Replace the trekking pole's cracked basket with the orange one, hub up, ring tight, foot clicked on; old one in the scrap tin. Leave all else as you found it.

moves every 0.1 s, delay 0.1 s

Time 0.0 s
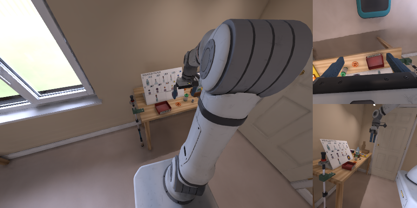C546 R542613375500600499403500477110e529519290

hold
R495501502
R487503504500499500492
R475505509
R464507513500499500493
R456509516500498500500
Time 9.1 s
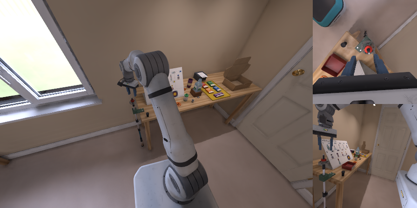C546 R451637408500600500410500543044e494544332

R499533500500513500500
R500530500501511500500
R500522500501506501500
R501516499500502501500
R501508500
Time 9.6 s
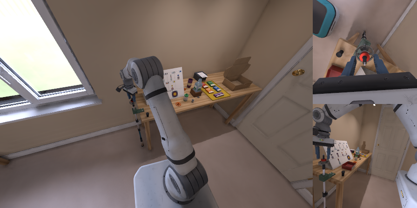C546 R449652408500600500421500561044e490549337

hold
hold
R500499500500500500460
R500499500500500500460
R500500500500500500460
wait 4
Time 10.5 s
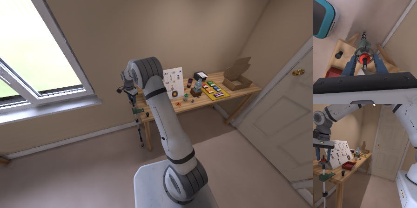C546 R450654409500600500421500561044e490550337

R500499500500500500465
hold
hold
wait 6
R500498500500477499500
R500498500501455499500
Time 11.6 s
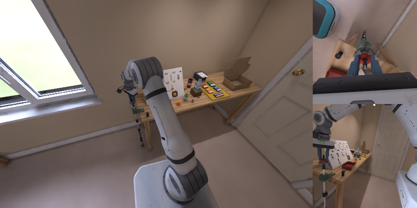C546 R450654409500600500421500561027e490550337

R500498500501446500500
R500498500500445500500
R500498500500445500500
R500498500501445500500
R500498500501445499500
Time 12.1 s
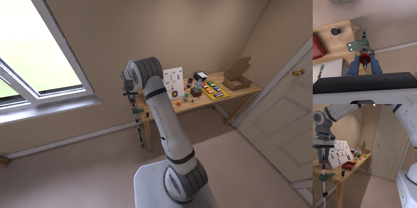C546 R450654409500600500404500473027e490550337

R500498500501445499500
R501497500501444499500
R501497500501444499500
R501497500501445499500
R501497500501445499500
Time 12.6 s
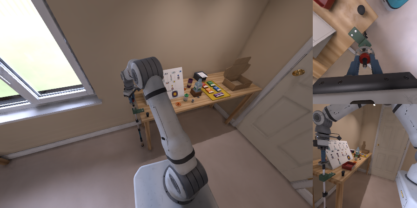C546 R450654408500600500473500404027e490550337

R501497500501445500500
R501497500501445500500
R501497500501445500500
R501497500501445500500
R501497501502445500500
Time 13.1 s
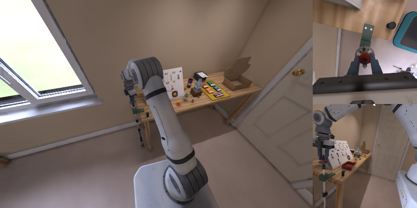C546 R450654408500600499567499426027e490550337

R501497501502444500500
R500497501501444500500
R500496501501449500500
R500497501501468500500
R500497501501488500500
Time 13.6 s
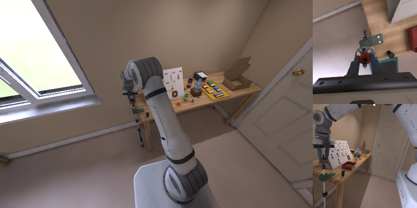C546 R450654408500600499599500517027e490550337

hold
hold
R500497501501500500510
hold
hold
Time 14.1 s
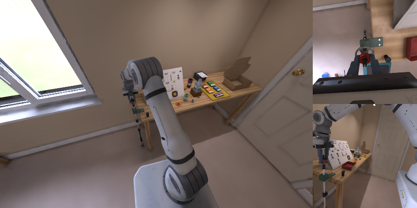C546 R450654408500600499596500528028e490550337

hold
R500500499500504500500
R500500499500523500500
R500500500500544501500
R500500500500554501500
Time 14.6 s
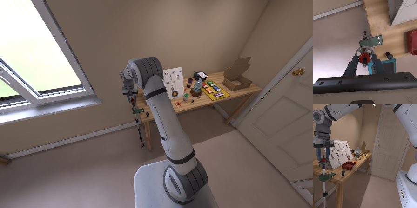C546 R450653409500600500600500505037e490550337

R500500500500556500500
R500500499499556500500
R500500499499556500500
R501500500500556500500
R500500500500556500500
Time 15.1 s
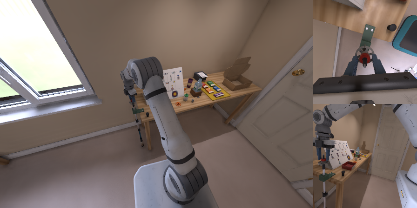C546 R450653409500600500556500417037e490550337

R500500500500556501500
R500500500500556501500
R500499500500556500500
R500499500499556500500
R500500500499556501500
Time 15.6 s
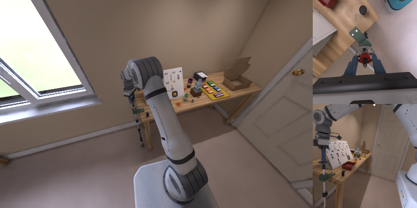C546 R449653409500600500457500410037e490550337

R500500500500556501500
R500500499500555500500
R500500499500555500500
R500500500499556501500
R500500500499556501500
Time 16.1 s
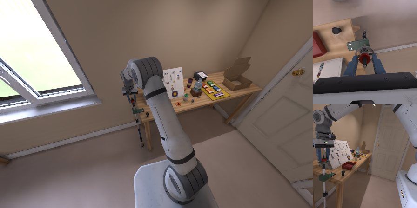C546 R450653408500600500400500491037e490550337

R500500500500556500500
R500500500500556500500
R500500500500556501500
R501500500500556501500
R500500500500556500500
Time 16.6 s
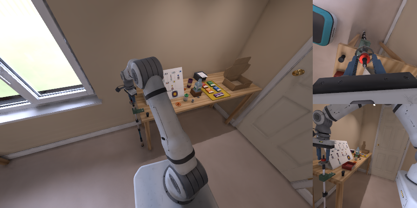C546 R450654409500600500441500581037e490550337

R500499500499556500500
R500500500499556501500
R500500500500556501500
R500500499500555500500
R500500499500552500500
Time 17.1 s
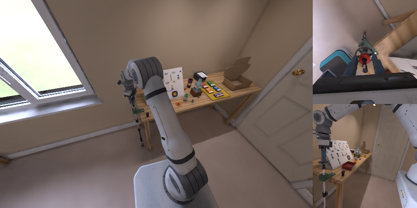C546 R449654409500600500540500592037e490550337

R500500500500533500500
R500499500500512500500
hold
R500500500500500500463
hold
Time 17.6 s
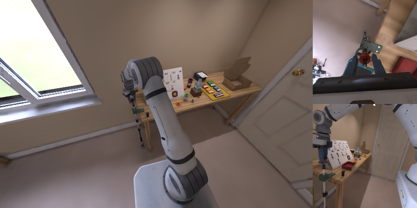C546 R450654409500600500572500569037e490550337

hold
hold
R501499500500496500500
R501499500500477500500
R501499500500456500500
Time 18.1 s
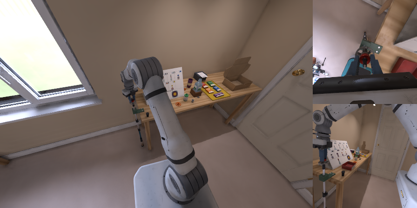C546 R450654409500600500568500573027e490550337

R501499500500446500500
R501499500501444499500
R501499500501444499500
R501499500501443500500
R501499500501444500500
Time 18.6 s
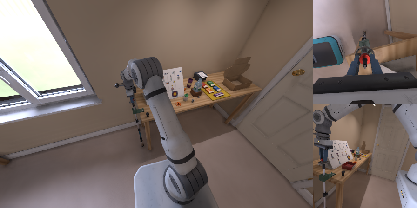C546 R450654408500600499476500597027e490550337

R501499500501444500500
R501499501501444499500
R501498501501444499500
R500498501501444500500
R500498501501444500500
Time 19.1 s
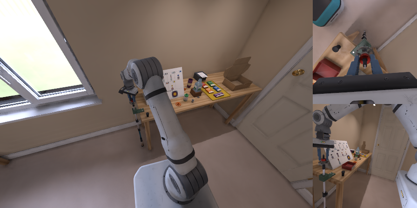C546 R450654408500600499408500539027e490550337

R500498501501444500500
R500498501501444500500
R500498501501444500500
R500498501501444500500
R500498501501444500500
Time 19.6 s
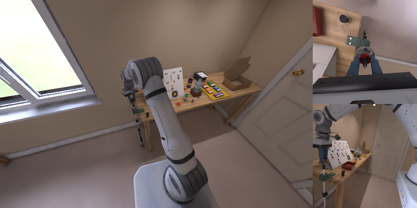C546 R450653408500600499426500433027e490550337

R500498501501444500500
R500498501501444500500
R500498500501444500500
R500498500501444500500
R500498500501444500500
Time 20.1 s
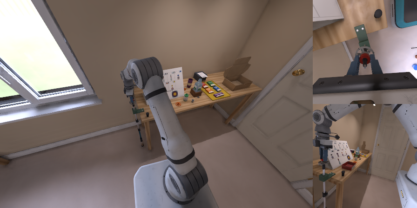C546 R450653408500600499510499401027e490550337

R500498500501444501500
R500497500501444501500
R500497500501444500500
R500497500501444500500
R500497500501444500500
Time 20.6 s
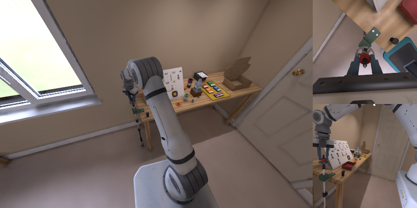C546 R450653408501600499595499467027e490550337

R500497500501448500500
R500497500501467501500
R500497500500487501500
hold
hold
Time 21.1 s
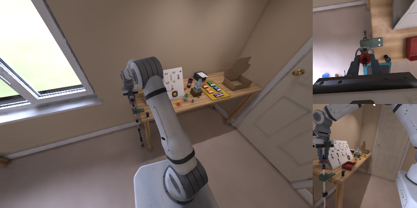C546 R450653408500600500596500528027e490550337

R500497500500500500510
R500497500500501500509
hold
R501500499500500500500
R501501499500503500500
R500501499500523500500
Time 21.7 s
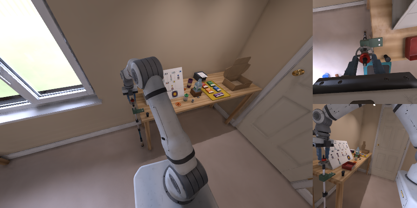C546 R449652409500600500596500527036e490550337

R500500500500544501500
R500500500500554501500
R501500500500556500500
R500500499499556500500
R499500499499555500500
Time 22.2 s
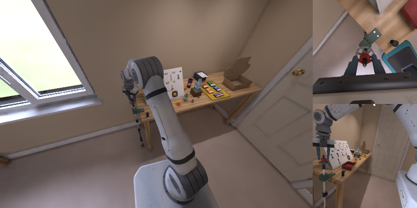C546 R450653409500600500589500455036e490549337

R500500500500555500500
R500500500500556500500
R500500500500556501500
R500500500500556501500
R501500500499556500500
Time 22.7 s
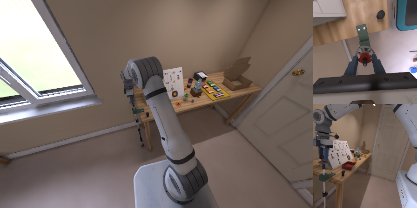C546 R449653409500600500507500400036e490550337

R500500500499556500500
R500500500500556500500
R500499499500556501500
R500499499500556501500
R500500500500556500500
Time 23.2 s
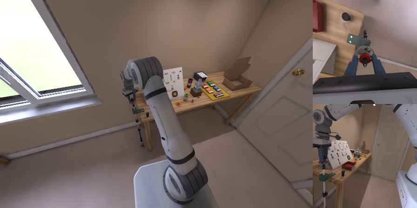C546 R450653409500600500418500443036e490550337

R500500500499556500500
R500500500499556501500
R501500500500556501500
R500500500500555500500
R500500500500555500500
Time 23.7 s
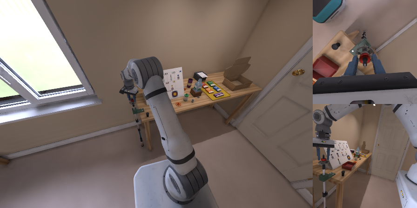C546 R450653409500600500409500542036e490550337

R500500500500556500500
R500500500500556501500
R500499500500556501500
R500500500500556501500
R500500500500556500500
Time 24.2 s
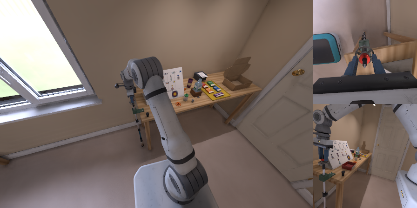C546 R450653409500600500489500599036e490550337

R500500499499556500500
R500500499499552500500
R500500500500533500500
hold
hold
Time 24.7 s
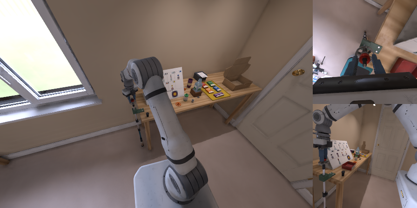C546 R450653409500600499569500572036e490550337

R500499500500500500464
hold
hold
hold
R501500500500496500500
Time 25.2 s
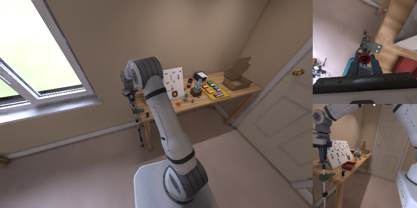C546 R449653409500600500572500569027e490550337

R501500500500477500500
R501500500500456500500
R501500500501446500500
R501500500501444500500
R501499500500444500500
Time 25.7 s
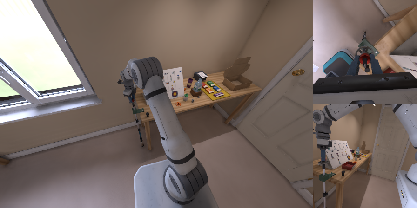C546 R449653409500600500527500596027e490550337

R501499500501443499500
R501499500501443499500
R501499500501444499500
R501499501501444500500
R501499501501444500500
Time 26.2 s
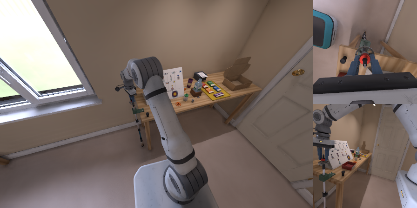C546 R449653408500600500431500572027e490550337

R501499501501444500500
R500499501501444500500
R500499501501444500500
R500499501501444500500
R500499501501444500500
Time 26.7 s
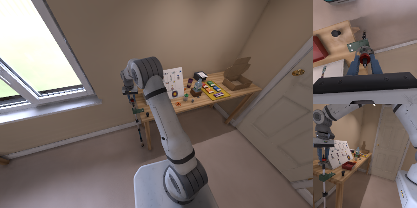C546 R450653408500600499403500478027e490550337

R500499501501444500500
R500499501501444500500
R500499501501444500500
R500498501501444500500
R500498500501444500500
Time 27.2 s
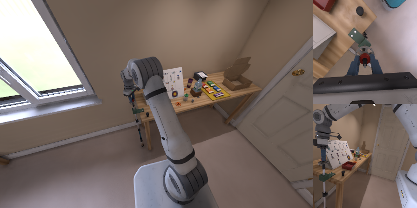C546 R450653408500600499469499405027e490550337

R500498500501444500500
R500498500501444500500
R500498500501444500500
R500498500501444500500
R500498500501444501500
